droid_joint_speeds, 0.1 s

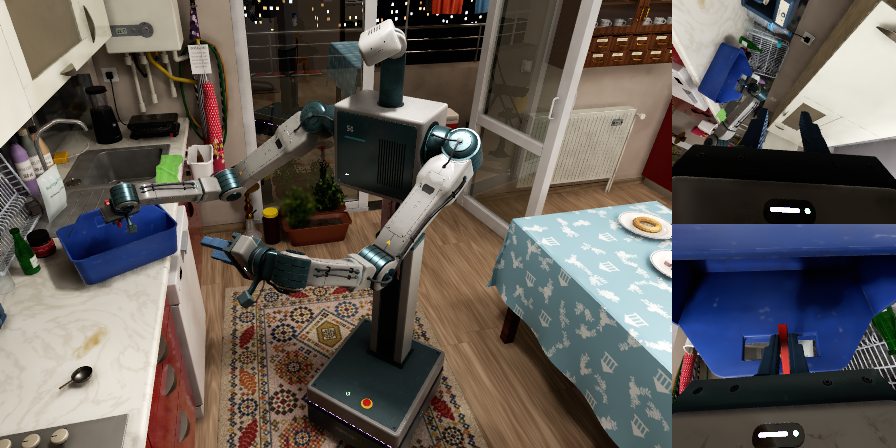R joints 31 43 70 -8 -101 79, 549 -764 180, -16 -68 -72, 97 -24 0, 10. L joints 50 -14 73 71 -85 -123, 719 -94 422, 8 -99 -8, 39 -4 92, 40. Torso joints 887. Camera 1266 576 1012, -71 -45 -54, -54 84 0

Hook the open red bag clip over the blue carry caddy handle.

[-0.01, -0.03, -0.04, -0.02, 0.05, 0.02, 1.00, 0.00, 0.00, 0.00, 0.00, 0.00, 0.00, 0.64, 0.000]
